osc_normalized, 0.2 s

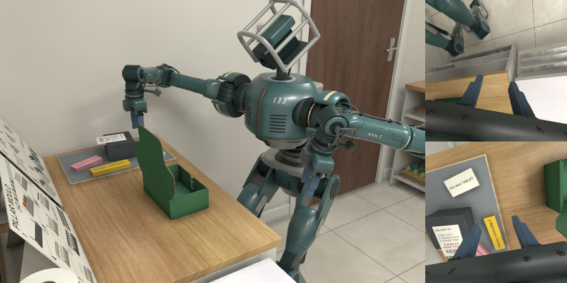R 398 -380 169, 0 0 -100, 30 95 0, 58. L 340 315 162, 0 -25 -97, 71 68 -18, 48. Base. Camera 1219 804 709, -66 -64 -39, -69 72 -1

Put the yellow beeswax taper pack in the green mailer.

[0.000, 0.000, 0.000, 0.000, 0.000, 0.000, -0.05, 0.000, 0.000, 0.000, 0.000, 0.000, 0.000, 0.14, 0.009, -0.016, 0.090]
